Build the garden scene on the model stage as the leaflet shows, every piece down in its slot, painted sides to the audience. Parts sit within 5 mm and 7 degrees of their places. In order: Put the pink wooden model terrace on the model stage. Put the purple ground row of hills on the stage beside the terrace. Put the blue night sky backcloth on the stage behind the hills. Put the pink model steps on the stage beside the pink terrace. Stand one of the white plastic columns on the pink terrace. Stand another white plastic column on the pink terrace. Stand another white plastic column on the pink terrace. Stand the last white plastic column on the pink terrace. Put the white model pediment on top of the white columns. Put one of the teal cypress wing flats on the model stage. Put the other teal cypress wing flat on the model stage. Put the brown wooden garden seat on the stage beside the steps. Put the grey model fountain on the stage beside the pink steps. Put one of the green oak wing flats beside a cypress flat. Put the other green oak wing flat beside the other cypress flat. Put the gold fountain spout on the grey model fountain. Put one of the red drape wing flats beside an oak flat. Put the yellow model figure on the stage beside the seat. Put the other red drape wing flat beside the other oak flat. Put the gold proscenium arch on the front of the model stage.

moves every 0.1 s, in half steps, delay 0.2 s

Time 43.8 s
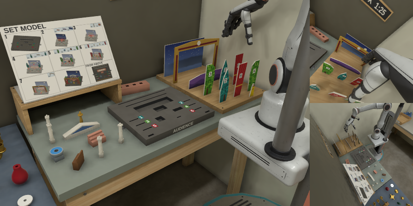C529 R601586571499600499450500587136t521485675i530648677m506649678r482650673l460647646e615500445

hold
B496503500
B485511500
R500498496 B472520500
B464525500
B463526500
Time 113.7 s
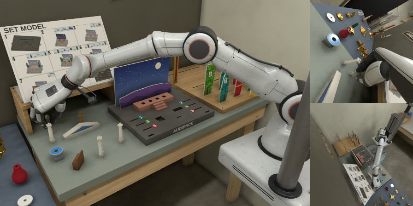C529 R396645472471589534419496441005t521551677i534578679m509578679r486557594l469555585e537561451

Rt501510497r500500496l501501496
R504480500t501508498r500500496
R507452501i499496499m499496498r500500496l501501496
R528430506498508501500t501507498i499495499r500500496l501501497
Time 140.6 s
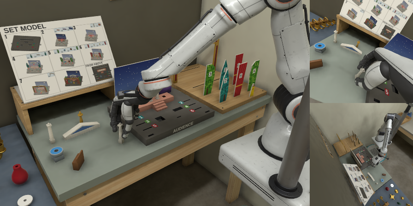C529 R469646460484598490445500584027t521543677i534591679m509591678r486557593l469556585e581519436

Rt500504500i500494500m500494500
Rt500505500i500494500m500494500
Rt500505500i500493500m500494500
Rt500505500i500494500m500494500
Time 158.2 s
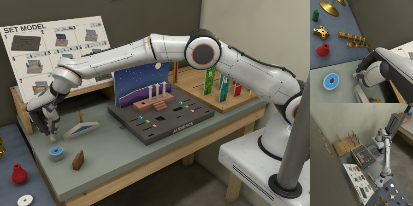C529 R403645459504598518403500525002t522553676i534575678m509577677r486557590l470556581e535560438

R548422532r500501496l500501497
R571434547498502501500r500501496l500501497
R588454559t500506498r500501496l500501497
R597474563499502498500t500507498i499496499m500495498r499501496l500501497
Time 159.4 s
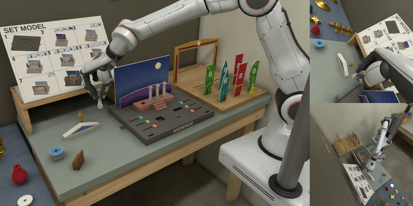C529 R451621490503599517404498527001t522553676i533575677m509576678r486560580l469559572e577521446

R600480568498502496500
R597484568
R597492568501502497500
R586514560501502497500
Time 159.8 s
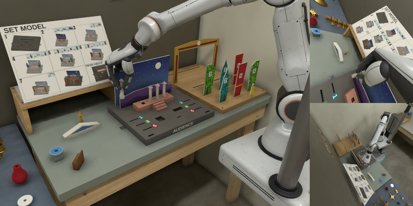C529 R472617504503599515404498529001t522553676i533575677m508576677r486560580l469559572e591516446

R565546544
R538562526
R517554512
R506532504
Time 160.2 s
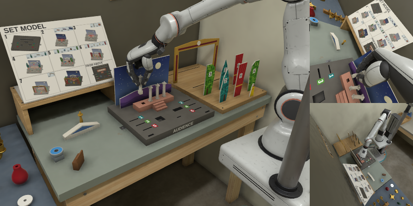C529 R488623515503599515404499529001t522553676i533575677m508576677r486560580l469559572e595516447

R504514500t500507498i500497500m500495498
R502502499500502500500t499506499i500498500m500496498
hold
Rl500500501
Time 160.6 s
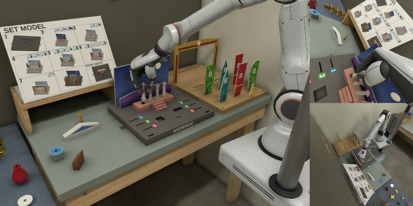C529 R489630516504599515404499529001t522553676i534575678m509576678r486560580l469559572e593516448

hold
hold
Rt500507498m500495498l501500500
hold
hold
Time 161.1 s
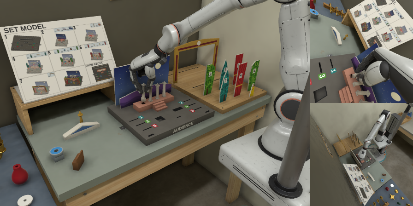C529 R489630516504599515405500530002t521552677i534575678m509576678r486561580l468559573e593516448

R503498501500498500500
R502500499497498499500t500508497m499494497
R502500499495498498500
R502502499495496498500
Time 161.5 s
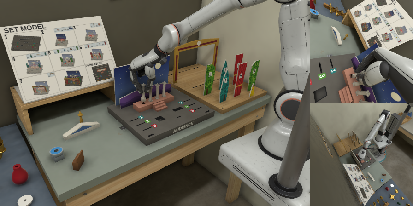C529 R489630516504599515404500529002t522553677i534575678m509576678r486561580l469559572e593516449

R502502499497496499500i499497499
R502500499497496499500
R502500499495498498500t500508498
R500502500495498498500
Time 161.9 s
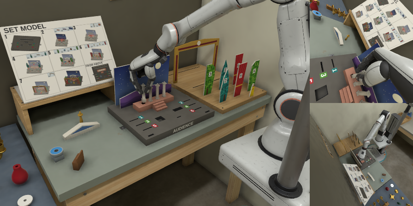C529 R489631516505599512404502527001t522553676i534575678m508576678r486561580l469559572e592517450

hold
R502500499
R502500499
R502502499
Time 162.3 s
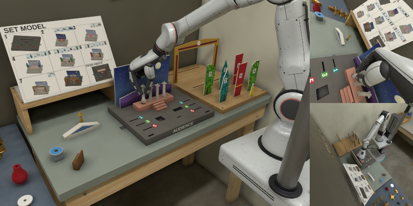C529 R489631515506599509403504525001t522553676i534575678m508576678r486561580l469559572e591517451

R503502501
R504502500
R504502498
R502498499
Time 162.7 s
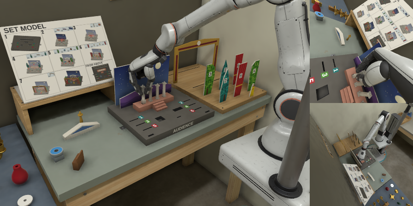C529 R489632515506599509403504525001t522553676i534574678m508576678r486561580l469559572e591517451

hold
hold
hold
hold
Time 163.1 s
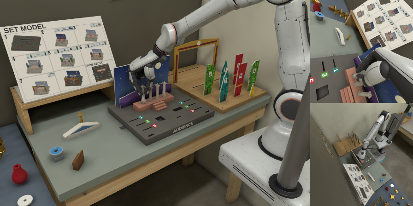C529 R489632515506599509403504525001t522553676i534574678m508576677r486561580l469559572e591517451

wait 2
R504492500500498500500
R504488500499496503500
R504490498499494503500
R504496498499492503500
hold
R503498501
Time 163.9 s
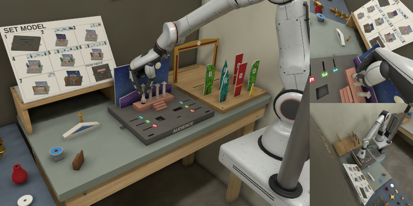C529 R489630515505599509402503521001t522553676i534574678m508576677r486561580l469559572e592517451

R502498499498500501500
hold
hold
hold
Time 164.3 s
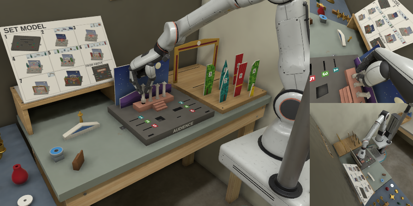C529 R489630515504600509402502520001t522553676i534574678m508576677r486561580l469559572e591517451

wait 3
R502502499
R502506499
R504506498
R504502500501502502500
R504500500
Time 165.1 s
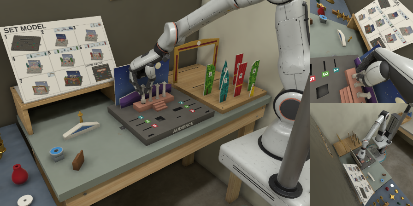C529 R489632515504600509402502520001t522553676i534574678m508576677r486561580l469559572e591517452

R502502499500500500500
R502502499
R502502499t499508498
R504504498
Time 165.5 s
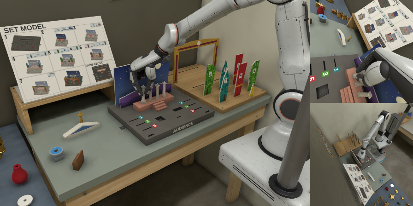C529 R489632515503600509402501521001t522553676i534574678m508576677r486561580l469559572e591517452

R504508498
R503508501
R503506501
R502506499
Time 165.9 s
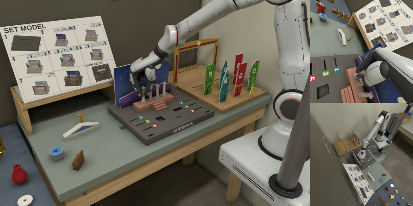C529 R489634515503600509402501521001t521553677i534574678m508576677r486561580l469559572e590518452

R504504498
hold
hold
R502500499
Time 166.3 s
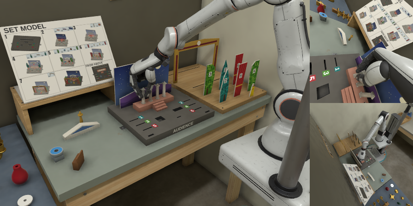C529 R489635515503600509402501521001t521553677i534574678m508576677r486561580l469559572e590518453

hold
hold
hold
Rt499504499i500499500m500497499
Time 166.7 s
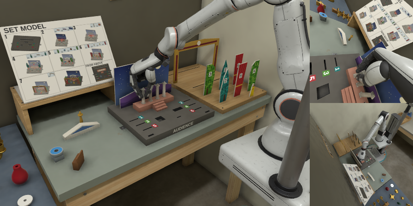C529 R489635515503600509402501521001t521553677i534575678m508576677r486561580l469559572e590518453

Rt500499500i500499500m500499500
Ri500501500m500501500
Rt500498500i500502500m500502500
Rt500498500i500503500m500503500
Rt500497500i500503500m500503500
Rt500493500i500512500m500510500r500499502l501498503
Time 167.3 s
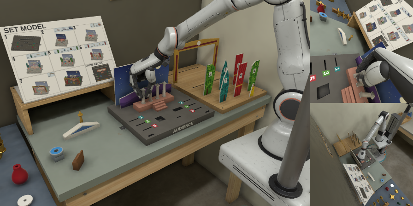C529 R489635515503600509402501521005t521551677i534576678m508578678r486561580l469559572e590518453

Rt500488500i500515500m500514500r500497509l501496505
Rt500487500i500515500m500515500r500499507l501498508
Rt500493500i500510500r500499503l500499505
Rr500500503l500500502
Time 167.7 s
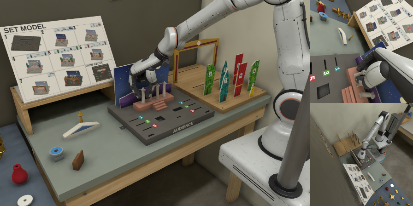C529 R489636515503600509402501521028t521541677i534590678m508590678r486558586l469556577e590518453

Rm501501500l501500502
Rr500501504l501500502
Rr500500503l501500502
Rr500500503l500500503
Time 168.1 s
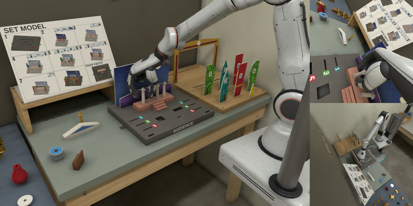C529 R489635515503600509402501521039t521536677i534597678m509597678r486558590l470556581e590518453

Rr500499502
Rr500499502
hold
R503496501
hold
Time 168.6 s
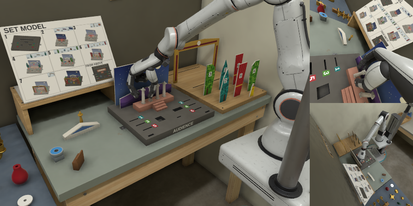C529 R489635515503600509402501521039t521536677i534597678m509597678r486557594l469556585e590518453

R502484499
R502464499
R502434499
R502406499
